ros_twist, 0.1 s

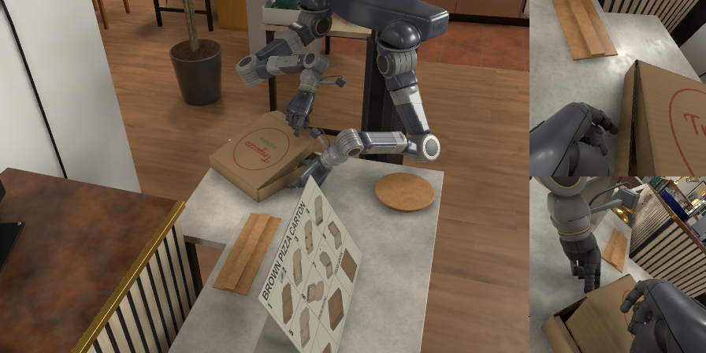R 378 91 125, 16 2 -99, 85 51 14, 36, tips 15 12 113, 15 83 114, 6 44 74, -10 41 66, -22 39 60. L 466 176 37, 0 -82 -57, -82 -32 47, 49, tips 14 -3 125, 15 -90 126, 7 -44 74, -10 -40 66, -21 -39 60. Base. Camera 1283 1290 1121, -42 -67 -62, -82 56 -5

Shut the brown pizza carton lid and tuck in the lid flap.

right_twist: {linear: {x: 0.039, y: 0.001, z: -0.036}, angular: {x: 0.04, y: -0.30, z: 0.01}}
right_gripper: {position: 0.040}
right_thumb: {thumb_x: 0.004, thumb_y: -0.013, thumb_z: 0.001}
right_index: {index_x: 0.000, index_y: 0.000, index_z: 0.000}
right_middle: {middle_x: 0.000, middle_y: 0.000, middle_z: 0.000}
right_ring: {ring_x: 0.000, ring_y: 0.000, ring_z: 0.000}
right_little: {little_x: 0.000, little_y: 0.000, little_z: 0.000}
left_twist: {linear: {x: 0.000, y: 0.000, z: 0.000}, angular: {x: 0.00, y: 0.00, z: 0.00}}
left_gripper: {position: 0.049}
left_thumb: {thumb_x: 0.000, thumb_y: 0.000, thumb_z: 0.000}
left_index: {index_x: 0.000, index_y: 0.000, index_z: 0.000}
left_middle: {middle_x: 0.000, middle_y: 0.000, middle_z: 0.000}
left_ring: {ring_x: 0.000, ring_y: 0.000, ring_z: 0.000}
left_little: {little_x: 0.000, little_y: 0.000, little_z: 0.000}
cmd_vel: {linear: {x: 0.000, y: 0.000}, angular: {z: 0.00}}
